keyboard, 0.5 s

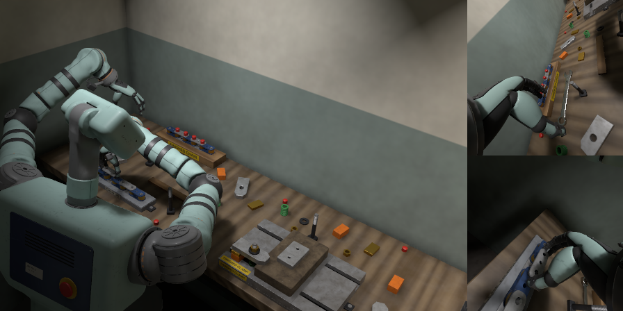R -348 881 1239, 0 100 0, -75 0 66, 56, tips 12 4 105, 18 75 105, 3 72 105. L -317 769 1419, 0 100 0, -99 0 -12, 69, tips 12 1 104, 18 -81 105, 3 -80 105. Base. Camera 942, 2 55 84, 100 -4 0

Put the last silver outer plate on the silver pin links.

R> a1 f3 i2 q1 x14
